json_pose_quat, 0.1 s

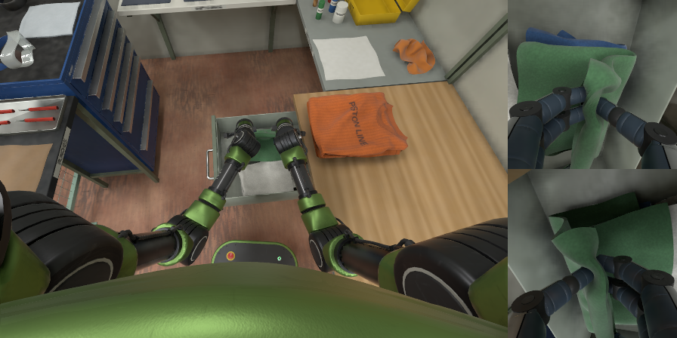R 621 -76 761, 35 8 -93, -94 5 -35, 0, tips 0 -7 143, 12 11 146, -12 9 146. L 610 56 761, 36 -2 -93, 92 19 35, 3, tips 0 10 143, 12 -10 144, -12 -11 145. Base. Head 3 66. Camera 93 3 1590, 41 2 -91, 5 -100 0
{"right": {"position": [0.621, -0.076, 0.761], "rotation": [0.157, -0.681, 0.709, -0.093], "gripper": 0.000, "thumb": [0.000, -0.007, 0.143], "index": [0.012, 0.011, 0.146], "middle": [-0.012, 0.009, 0.146]}, "left": {"position": [0.610, 0.056, 0.761], "rotation": [0.147, 0.627, 0.757, 0.107], "gripper": 0.003, "thumb": [0.000, 0.010, 0.143], "index": [0.012, -0.010, 0.144], "middle": [-0.012, -0.011, 0.145]}, "base": [0.000, 0.000, 0.000], "head": [0.051, 1.151]}

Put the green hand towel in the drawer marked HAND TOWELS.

{"right": {"position": [0.603, -0.079, 0.745], "rotation": [0.173, -0.679, 0.704, -0.113], "thumb": [0.000, 0.005, 0.137], "index": [0.012, -0.002, 0.140], "middle": [-0.012, -0.003, 0.140]}, "left": {"position": [0.593, 0.054, 0.744], "rotation": [0.163, 0.625, 0.753, 0.127], "gripper": 0.000, "thumb": [0.000, -0.003, 0.137], "index": [0.012, -0.001, 0.140], "middle": [-0.012, 0.000, 0.140]}, "head": [0.048, 1.150]}
